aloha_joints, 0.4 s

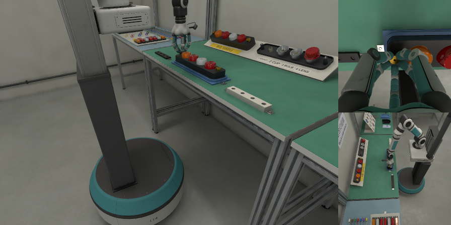R joints -23 35 128 0 17 165, 417 156 877, 0 0 -100, -78 -62 0, 19, tips 0 -18 146, 17 -5 146, 10 15 146, -10 14 146, -17 -6 146. Torso joints 771. Base. Camera -92 -882 1167, 31 79 -53, 92 -40 -6
[-0.410, 0.606, 2.242, 0.000, 0.290, 2.878, 0.12, 0.000, -0.018, 0.146, 0.017, -0.005, 0.146, 0.010, 0.015, 0.146, -0.010, 0.014, 0.146, -0.017, -0.006, 0.146, 0.771, 0.000, 0.000, 0.000]

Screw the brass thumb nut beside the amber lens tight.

[-0.410, 0.600, 2.244, -0.003, 0.297, 2.145, 0.16, 0.000, -0.021, 0.146, 0.020, -0.006, 0.146, 0.011, 0.016, 0.146, -0.012, 0.016, 0.146, -0.020, -0.006, 0.146, 0.771, 0.000, 0.000, 0.000]
